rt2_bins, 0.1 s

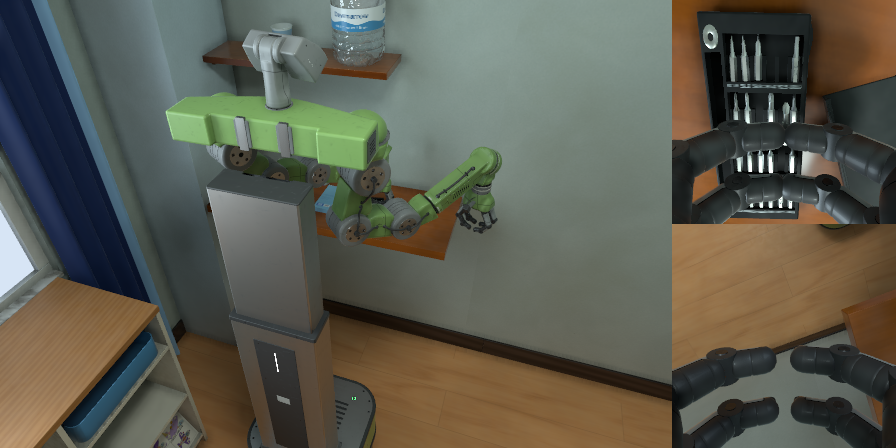R 370 -487 1078, 0 0 -100, 34 94 0, 8, tips 18 -12 130, 18 12 130, -18 12 131, -18 -11 131. L 568 -101 939, -1 1 -100, 21 -98 -1, 0, tips 18 7 130, 18 -7 130, -18 -6 130, -18 5 130. Base. Camera -962 -558 2093, 73 31 -61, 36 -93 -4

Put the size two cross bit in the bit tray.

0 128 128 128 128 128 128 240 128 128 128 128 128 128 128 128 128 128 128 128 128 128 128 128 128 128 255 128 128 128 128 128 128 128 128 128 128 128 128 128 128 128
